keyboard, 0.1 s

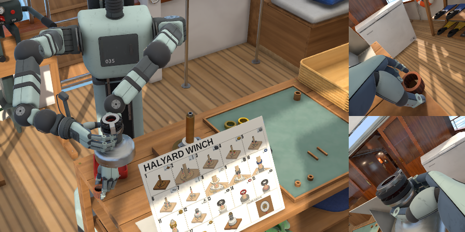R -176 885 1150, 97 7 24, 24 0 -97, 44, tips 12 11 104, 17 67 105, 3 68 105, -11 69 102. L -238 1150 1193, -35 93 -13, -34 1 94, 37, tips 13 -5 105, 13 -73 105, 6 -36 63, -8 -34 55. Base. Camera 1172, 0 59 81, 100 0 0

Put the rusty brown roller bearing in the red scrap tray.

R> x14 L> x1 thumb 0 -1 0 index 0 1 0
